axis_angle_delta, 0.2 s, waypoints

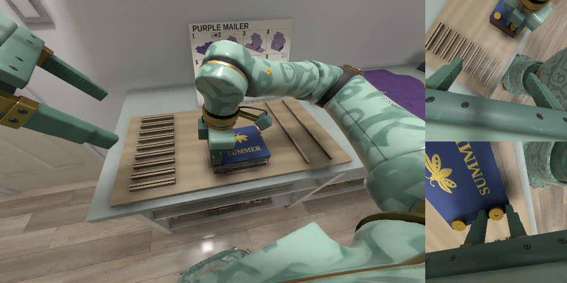R 396 -113 86, 0 3 -100, -96 29 1, 32. L 415 68 267, 8 -46 -88, -99 -17 0, 110. Base. Head -21 51. Camera 203 -27 401, 58 -22 -78, -36 -93 0

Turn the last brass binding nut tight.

right position: 0.0 -0.2 0.0; rotation: -0.01 -0.02 1.00 24.5
left position: 0.0 0.0 0.0
base: 0.0 0.0 0.0
head: 0.5 0.0
